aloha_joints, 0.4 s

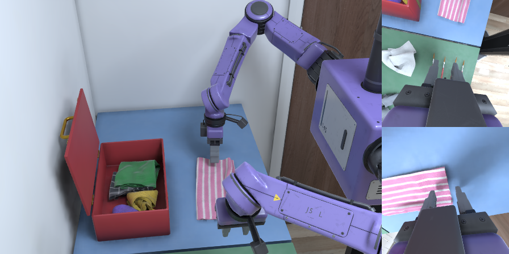R joints 126 50 40 122 -61 -69 86, 418 -208 37, 0 3 -100, -11 -99 -3, 49. L joints 150 70 37 118 -30 -86 -28, 430 247 189, 1 -38 -93, -100 -3 0, 34. Torso joints 671. Base. Camera 560 856 890, -5 -82 -57, -100 7 -2
[2.612, 1.218, 0.645, 2.058, -0.519, -1.497, -0.490, 0.36, 2.194, 0.866, 0.691, 2.137, -1.065, -1.211, 1.493, 0.53, 0.671, 0.000, 0.000, 0.000]

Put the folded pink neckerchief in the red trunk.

[2.612, 1.217, 0.645, 2.058, -0.519, -1.496, -0.490, 0.36, 2.124, 0.882, 0.691, 2.120, -1.141, -1.149, 1.472, 0.53, 0.672, 0.000, 0.000, 0.000]
